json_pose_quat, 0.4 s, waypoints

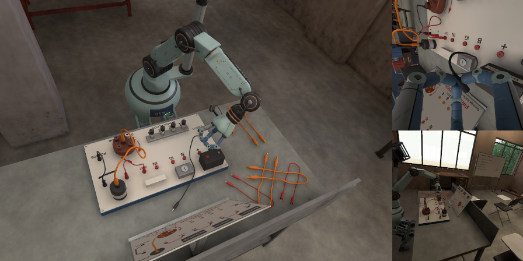R 514 -10 173, 1 -72 -70, 38 65 -66, 8, tips 0 -11 131, 13 8 132, -10 3 131. Base. Camera 1019 -379 1047, -52 33 -79, 43 90 10
{"arm": {"position": [0.514, -0.010, 0.173], "rotation": [0.080, 0.176, 0.904, -0.381], "gripper": 0.008, "thumb": [0.000, -0.011, 0.131], "index": [0.013, 0.008, 0.132], "middle": [-0.010, 0.003, 0.131]}, "base": [0.000, 0.000, 0.000]}

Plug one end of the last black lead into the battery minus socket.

{"arm": {"position": [0.489, 0.034, 0.150], "rotation": [0.025, -0.070, 0.882, -0.466], "gripper": 0.000, "thumb": [0.000, -0.009, 0.130], "index": [0.005, 0.004, 0.126], "middle": [-0.004, 0.004, 0.128]}}
